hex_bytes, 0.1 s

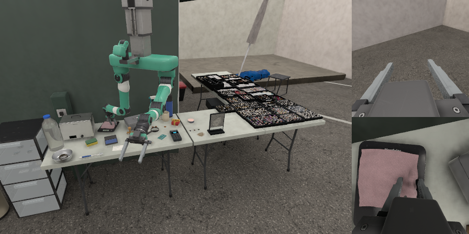R -649 1033 1853, 2 93 37, 100 0 -6, 35. L -207 593 736, -17 34 -92, -98 0 18, 80. Base. Camera 1814, 0 46 89, 100 0 0

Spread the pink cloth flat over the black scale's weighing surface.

80080080080080080090C800800800800800800000800800800
